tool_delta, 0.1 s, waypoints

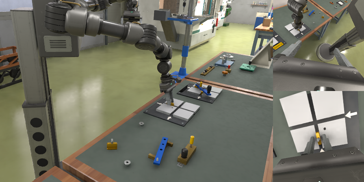R 220 568 1180, 23 96 -15, -55 0 -84, 27. L -28 200 1529, -1 63 -78, -100 -1 1, 110. Base. Camera 610, 2 40 92, 100 -4 0

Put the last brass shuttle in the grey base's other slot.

R506500481 L501500500 B500500501
